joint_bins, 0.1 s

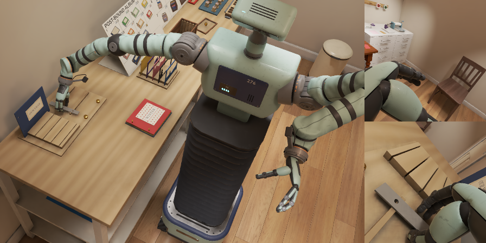R joints 5 77 -71 32 7 60 52, 207 -734 25, 5 0 -100, 100 6 5, 27, tips 13 20 104, 20 59 105, 5 59 105. L joints -20 145 32 126 -145 48 -8, 497 205 498, 68 -58 -44, -61 -78 9, 81, tips 13 10 103, 18 -89 104, 3 -89 105. Torso joints 341. Base. Camera 1059 99 1322, -62 -18 -76, -41 90 11

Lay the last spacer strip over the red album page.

128 128 128 128 128 128 128 81 128 130 128 128 126 128 128 126 128 128 128 128 128 128 128 128 255 128 128 128 128 128 128 128 128 128 128 128 128 128
